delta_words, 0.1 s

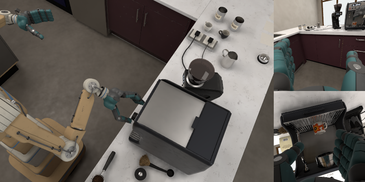R 60 1090 431, 82 51 -27, 45 -28 85, 90, tips 0 -59 180, 43 56 184, 14 56 184, -14 56 184, -43 56 184. L -549 1155 1065, 99 7 -14, -15 8 -99, 156, tips 0 97 180, 43 -93 183, 14 -93 183, -14 -93 183, -43 -93 183. Camera 1273, 7 89 45, 100 -7 0

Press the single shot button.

R left 17 up 35 near 7 tipaway 2 ccw 1 tipright 1 open 1t500499500i500501500m500501500r500500500l500500500 L right 0 tipaway 0
